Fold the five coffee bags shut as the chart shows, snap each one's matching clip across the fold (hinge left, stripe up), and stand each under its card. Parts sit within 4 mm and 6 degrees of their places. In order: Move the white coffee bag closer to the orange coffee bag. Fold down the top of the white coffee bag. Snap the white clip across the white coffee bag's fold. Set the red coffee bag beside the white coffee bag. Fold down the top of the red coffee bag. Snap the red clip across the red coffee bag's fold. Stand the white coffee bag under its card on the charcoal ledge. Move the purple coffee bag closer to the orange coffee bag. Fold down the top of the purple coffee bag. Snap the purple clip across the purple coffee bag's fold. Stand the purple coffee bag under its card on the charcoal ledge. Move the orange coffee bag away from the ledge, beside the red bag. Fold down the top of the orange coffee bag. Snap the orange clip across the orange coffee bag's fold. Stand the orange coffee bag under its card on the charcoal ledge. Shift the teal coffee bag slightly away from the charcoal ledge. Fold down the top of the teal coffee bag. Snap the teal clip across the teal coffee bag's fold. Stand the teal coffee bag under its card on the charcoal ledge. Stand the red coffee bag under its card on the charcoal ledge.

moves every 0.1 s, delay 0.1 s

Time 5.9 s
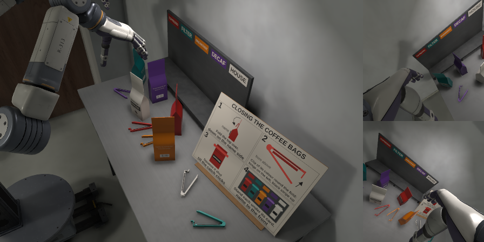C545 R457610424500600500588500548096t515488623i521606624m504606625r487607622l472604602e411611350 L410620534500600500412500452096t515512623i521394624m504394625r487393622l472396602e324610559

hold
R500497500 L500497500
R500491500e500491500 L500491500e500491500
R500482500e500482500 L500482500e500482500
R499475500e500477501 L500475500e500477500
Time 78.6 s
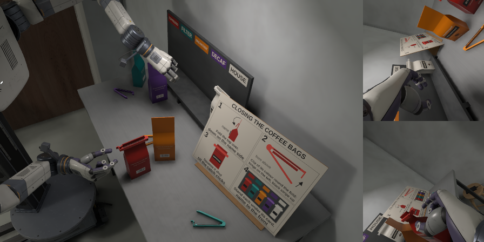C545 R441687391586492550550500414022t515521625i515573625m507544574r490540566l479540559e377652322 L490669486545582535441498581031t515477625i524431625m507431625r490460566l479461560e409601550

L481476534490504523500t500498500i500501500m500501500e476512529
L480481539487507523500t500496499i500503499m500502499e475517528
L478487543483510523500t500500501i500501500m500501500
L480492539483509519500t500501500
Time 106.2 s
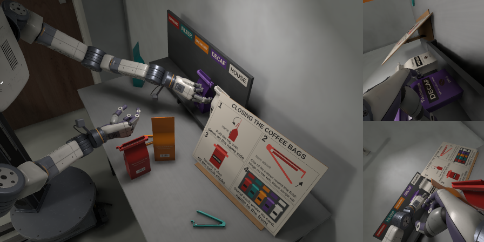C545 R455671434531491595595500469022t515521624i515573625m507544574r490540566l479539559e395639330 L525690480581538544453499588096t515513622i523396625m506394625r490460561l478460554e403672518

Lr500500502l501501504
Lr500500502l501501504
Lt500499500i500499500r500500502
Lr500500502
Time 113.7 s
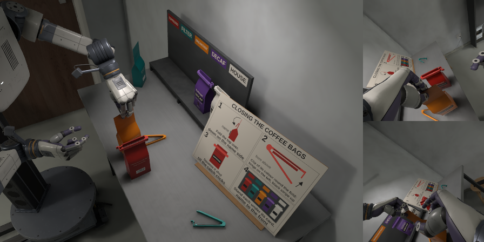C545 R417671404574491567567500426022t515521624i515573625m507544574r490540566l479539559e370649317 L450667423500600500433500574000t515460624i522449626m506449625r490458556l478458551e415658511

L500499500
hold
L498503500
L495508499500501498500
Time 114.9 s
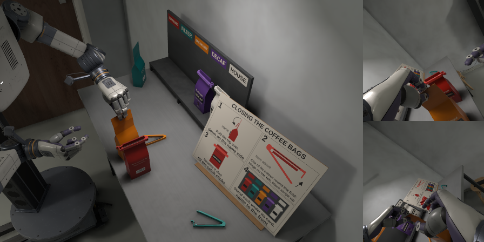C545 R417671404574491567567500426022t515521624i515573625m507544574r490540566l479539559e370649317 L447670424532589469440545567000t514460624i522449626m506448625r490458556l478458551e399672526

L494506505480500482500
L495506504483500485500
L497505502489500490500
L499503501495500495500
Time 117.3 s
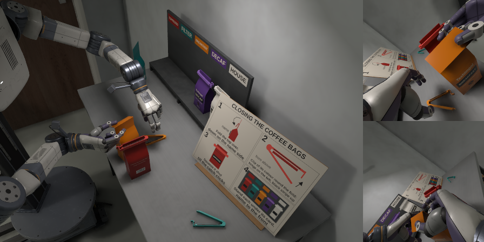C545 R444680418573491568568500426022t516521624i515573625m507544574r490540566l479539559e387655332 L472700441509600496447508584062t515492624i524415625m506415625r490459566l479461560e407659532

Rt498499500 L514527505503507507500
L506515503
Rt498500501 L502505501501501501500
hold
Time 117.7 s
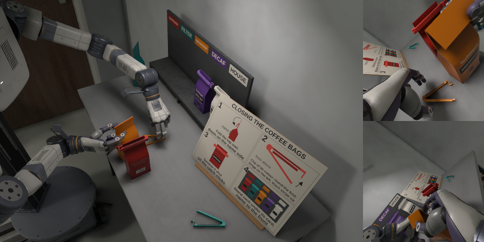C545 R445683418573492568568500427023t515520624i515573625m507544574r490540566l479539559e388655333 L476710443500600500454500589062t515492624i524415625m506415625r490459566l479461560e411659525

hold
R498500501500499500500t500507499i500496500 L500508499t500494500i500506500m500505500
R496500503500498500500t501503499 L501516499
R497501504 L500521499500501500500t500494500m500505500
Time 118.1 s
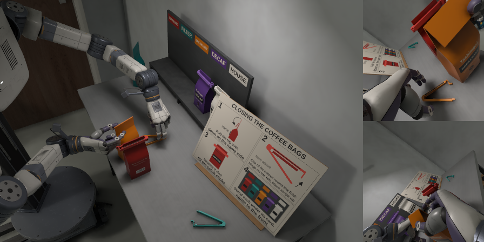C545 R444683419573492568568500427019t514523625i515571625m507544574r490540566l479539559e388655333 L476712443499600500454499589056t515489624i524418625m506418625r490459566l479461560e411659524

R498501502i500496500 L500520499t500496500i500505500m500505500
R499501501 L500516500t500496500i500505500m500505500
R500501500t500499500i500496500 L501509500i500505500m500505500
R501501499i500496500 L500504500t500496500i500505500m500505500
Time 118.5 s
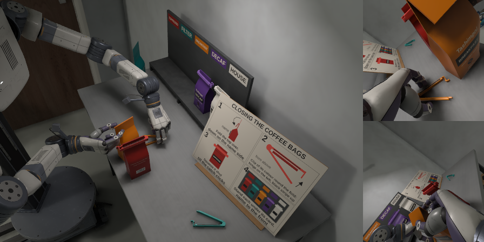C545 R443683419572492569569500428017t515523624i515567625m507544574r490540566l479539559e388656333 L476719443500600500455499589044t515484624i524425625m506424625r490459566l479461560e409662522

R501501499i500496500 Li500505500m500505500
R502501498i500496500 Lt500496500i500504500m500505500
R502501498i501496500 Lt500497500i500504500m500505500
R503501497i501496500 Lt500496500i500504500m500505500
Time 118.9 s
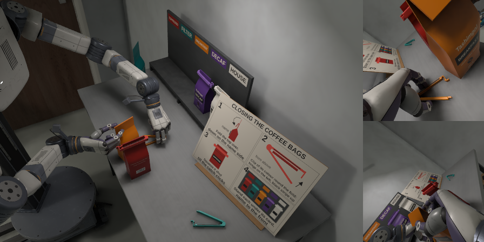C545 R444683419572491569569500428016t515522624i515562625m507544574r490540566l479539559e388656333 L476720443500600500455500589034t515480624i524430625m506430625r490459566l479461560e409662521

R503501497i501496500 Li500504500m500505500
Ri500496500 Lt499496500i500505500m500505500
R502500498i500496500 Lt499496500i500504500m500505500
R502500498i500496500 Lt500496500i500505500m500505500
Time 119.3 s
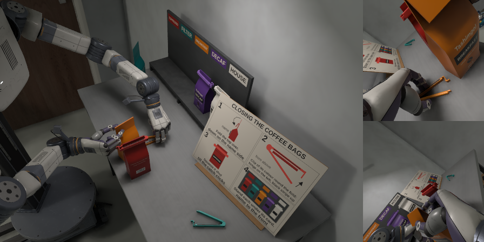C545 R445684418572492569569500428013t515522624i516557625m507544574r490540566l479539559e387655332 L476720443500600500455500589025t515476624i524436625m506436625r490459566l479461560e409662521

Ri501496500 Lt500496500i500505500m500505500
Ri501496500 Lt500496500i500505500m500505500
Rt500503500i500498500 Lt500496500i500505500m500505500
Rt500506499i500497498m500500499r500500498l500500499 Lt500499500i500501500m500501500
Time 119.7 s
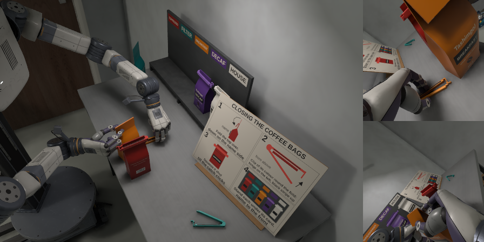C545 R445684418572492569569500428011t515522624i517553626m507544574r490540566l479539559e387655332 L476720443500600500455500589017t515473624i524441626m506441626r490459566l479461560e409662521

Rm500500497r500500497l500500498 Lt500495499i499502499m500502498r500500499l500500499
Rt500506499i500497499l500500497 Lt501492498m500502498r500500497l500500497
Ri500498500m500500497r500500497 Lt501491498i499504499m500504498
Rm500500497l500501498 Lr500500497l501500497
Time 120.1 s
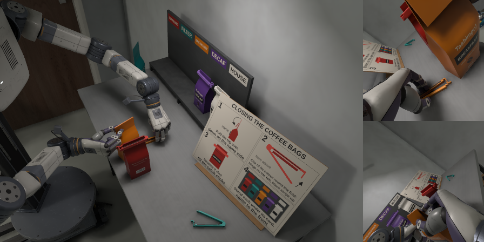C545 R445684418572492569569500428006t515527624i517551624m507544571r491540563l479539557e387655332 L476720443500600500455500589015t515472624i524441625m506441625r490459564l479461558e409662521

Ri500498499r499501498 Lt500493499r500500497l501499498
Ll500499498
Ri500498500
Lr500499498l500499498
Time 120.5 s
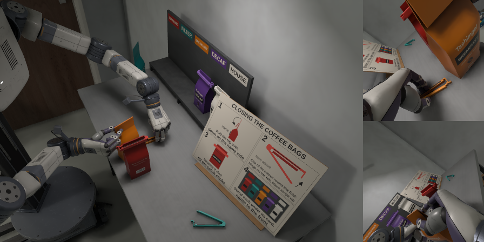C545 R445684418572492569569500428004t515528624i517550624m507544568r490541561l478540555e387655332 L476720443500600500455500589015t515472625i524442626m506442625r490460561l479460555e409662521

Rt501503500
Ri501497499
Rt501504500
hold
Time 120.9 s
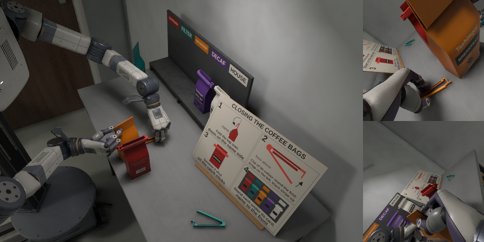C545 R445684418572492569569500428002t515529624i517549625m507544568r490541561l478540555e387655332 L476720443500600500455500589015t515472625i524442626m506442625r490459559l479459553e409662521

hold
hold
Ri500497499
L500495500
L500484500
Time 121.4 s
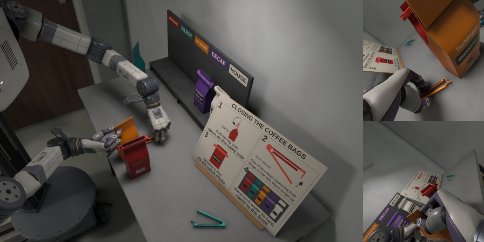C545 R445684418572492569569500428001t515530624i518549625m507544568r490541561l478540555e387655332 L476720443500600500455500589015t515472625i524442626m506442625r490459559l479459553e409662521

Rt501503499 L500474501500500499500
R500500500 L499470502
L496464506500501499500
L492456510501502498500
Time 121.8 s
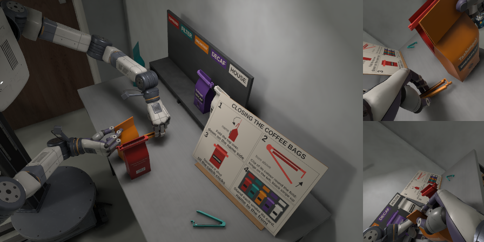C545 R445684418572492569569500428001t515530624i517548624m507544568r490541561l478540555e387655332 L476711443501600500455500589015t515472625i524442626m506442625r490459559l479459553e410659524

R500501500 L487450512502501497500
R500502500 L481449508503500497500e502479521
R500504500 L477450499503497497500e504479515
R500506500 L473453489503494497500
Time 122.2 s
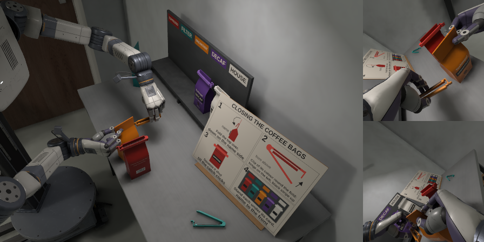C545 R445684418572491569569500428000t516530624i517548624m507544568r490541561l478540555e387655332 L471691447505600503456500590015t515472625i524442626m506442625r490459559l479459553e411652533

R500507500 L470458479503491497500
R500506500 L471461472504488496500
R500504499t499503500 L474466465504486496500
Rm500500499l500500499 L479474460503484496500
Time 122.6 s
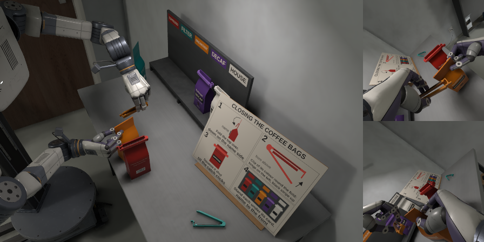C545 R445686418572491569569500428000t517531624i517548624m507544568r490541561l478540555e387656333 L459673440510599508445499583015t515472625i524442626m506442625r490459559l479459553e415646531

Rr500501499 L486487465502486496500
R500501500 L492502477501491498500
Rt499503499i501497499 L497508490501496499500
Rr500500499 L499506498
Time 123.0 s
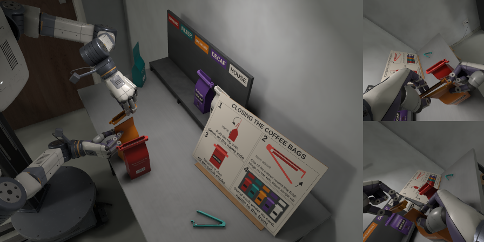C545 R445687417572491569569500428000t517531624i517548624m507544567r490542560l478540554e387656333 L453667427513598514430499571015t515472625i524442626m506442625r490459559l479459553e420644517

Rt499503499
Rm500500499
hold
L501501500499500501500
Ri500497499 L501503499498499502500
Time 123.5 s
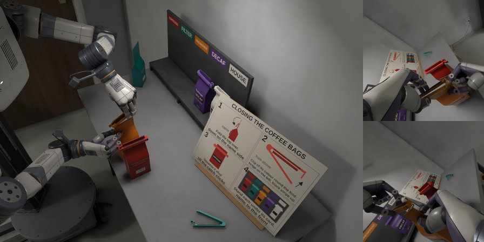C545 R445687417572492569569500428000t516532624i518548624m507544567r490542560l478540554e387656333 L453668426513598514429499571015t515472625i524442626m506442625r490459559l479459553e420645516

L501506499498498503500
L500509500
L500510500
Rt499503499 L501511500
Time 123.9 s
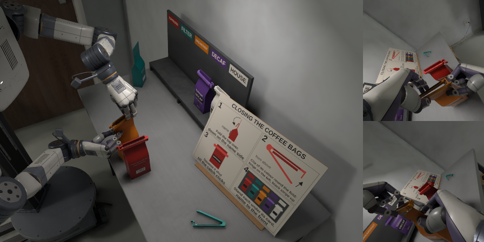C545 R445687417572492569569500428000t516532624i518547624m507544567r490542560l478540554e387656333 L453670426510599512428499570015t515472625i524442626m506442625r490459559l479459553e419646516

L501510500499500500500
L500510501498500502500
L500509501495500505500
L502508501491500509500
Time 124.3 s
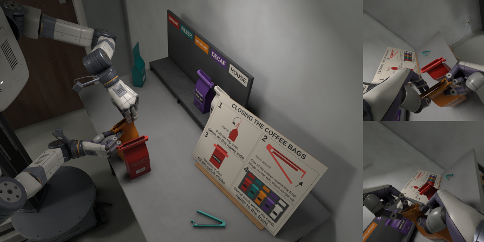C545 R445687417572492569569500428000t516532624i517548624m507544567r490542560l478540554e387656333 L453675426509599511428499570015t515472625i524442626m506442625r490459559l479459553e418649517

L501508501490500510500
L500509501491500508500
L500508500495500505500
L500504499498500502500
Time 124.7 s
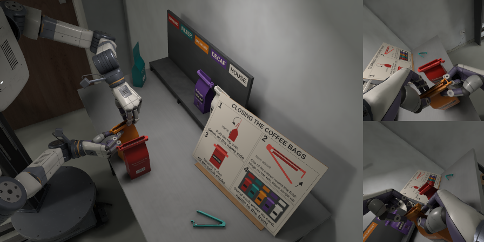C545 R445687417572492569569500428000t516532624i517548624m507544567r490542560l478540554e387656333 L453678426497600499428499570015t515472625i524442626m506442625r490459559l479459553e415653520

R500500500
hold
hold
Rt500501500i500498500 Lt501486496i499506498m500505498
